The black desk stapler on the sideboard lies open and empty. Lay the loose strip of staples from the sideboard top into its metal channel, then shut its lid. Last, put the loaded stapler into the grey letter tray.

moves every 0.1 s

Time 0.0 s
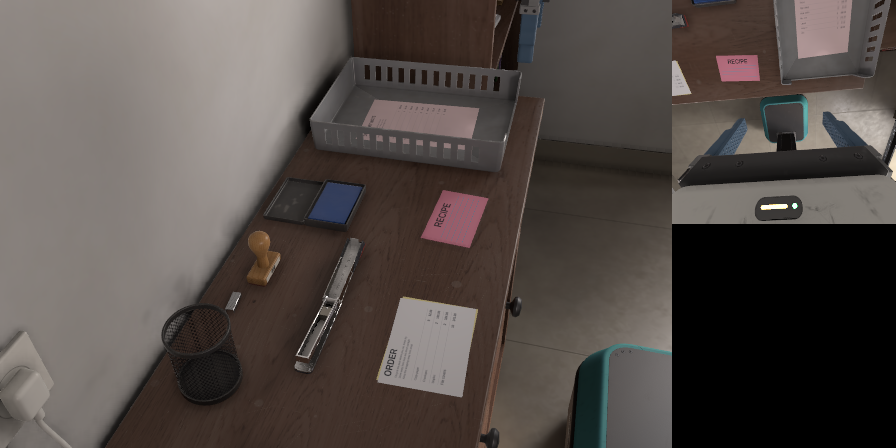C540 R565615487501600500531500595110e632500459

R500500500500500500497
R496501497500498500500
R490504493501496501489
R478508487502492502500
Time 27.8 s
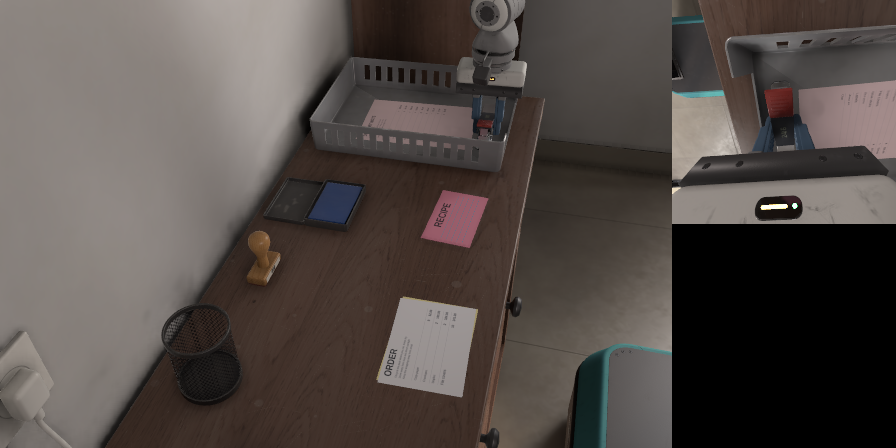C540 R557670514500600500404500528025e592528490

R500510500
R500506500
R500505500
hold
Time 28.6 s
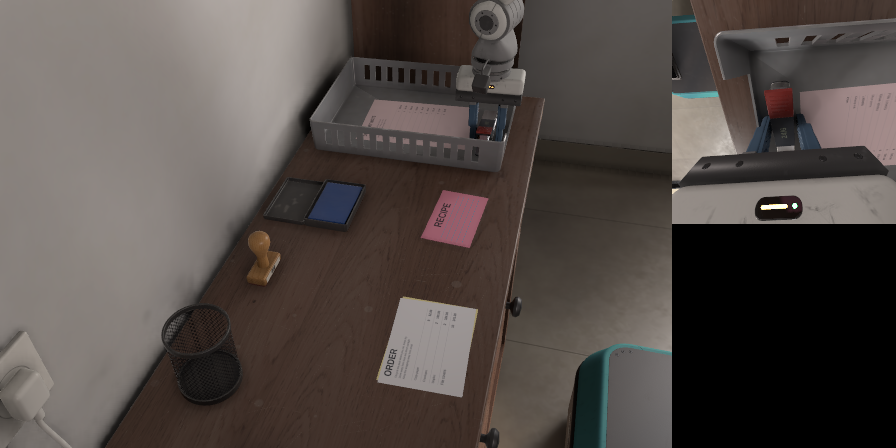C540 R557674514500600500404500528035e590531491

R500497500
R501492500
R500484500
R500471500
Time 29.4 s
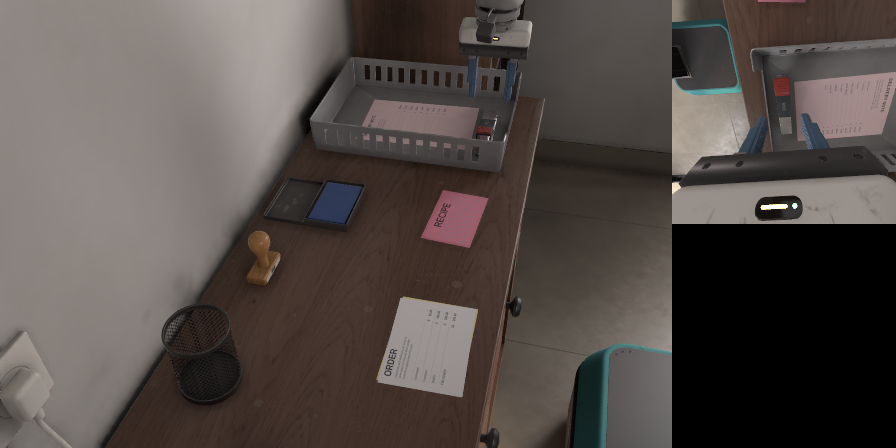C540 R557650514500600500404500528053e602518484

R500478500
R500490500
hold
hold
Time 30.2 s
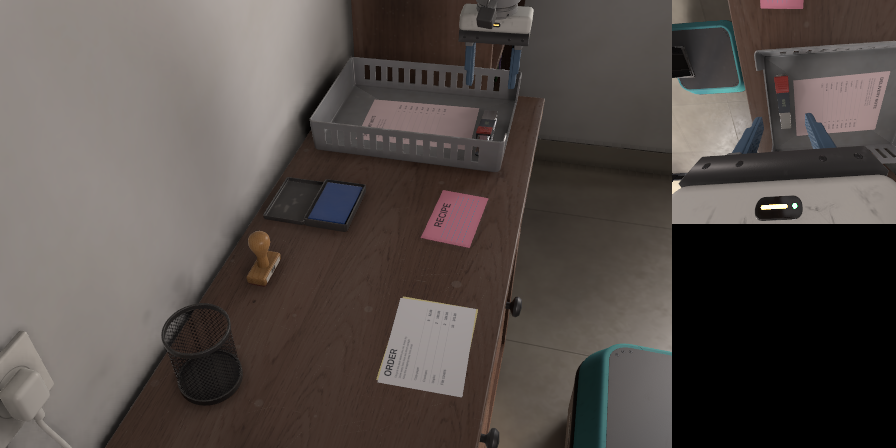C540 R557646514500600500404500528060e605515482

hold
hold
hold
hold
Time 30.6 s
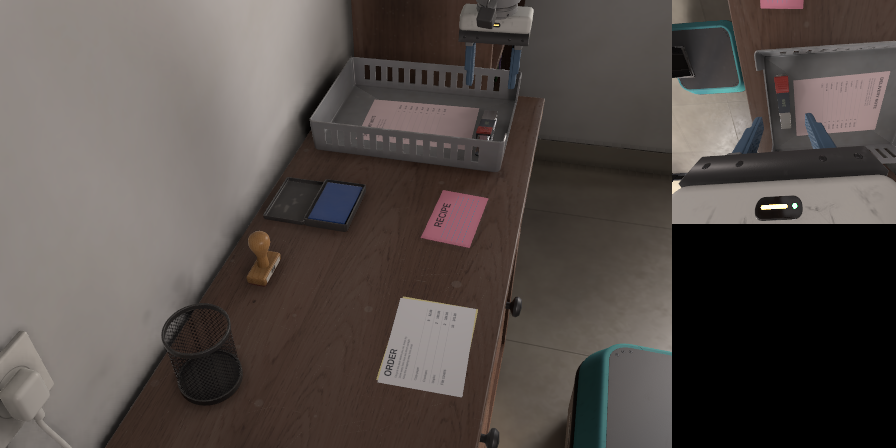C540 R557646514500600500404500528060e605515482

done
